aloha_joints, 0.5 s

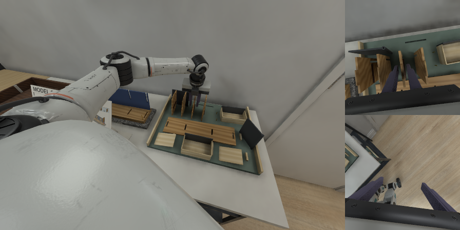R joints 121 81 -91 117 -71 114 -114, 330 -380 1121, 0 0 -100, -42 -91 0, 128. L joints 82 43 -89 71 -107 76 58, 620 344 905, 23 12 -97, 46 -89 1, 27. Torso joints 393. Base. Head 43 45. Camera 130 55 1365, 52 48 -71, 68 -73 0
[1.434, 0.753, -1.549, 1.246, -1.863, 1.324, 1.018, 0.21, 2.104, 1.406, -1.581, 2.047, -1.237, 1.982, -1.994, 1.00, 0.393, 0.000, 0.000, 0.000, 0.751, 0.784]

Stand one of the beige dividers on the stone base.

[1.442, 0.752, -1.547, 1.248, -1.861, 1.335, 1.017, 0.00, 2.104, 1.406, -1.581, 2.047, -1.237, 1.982, -1.994, 1.00, 0.394, 0.000, 0.000, 0.000, 0.749, 0.784]
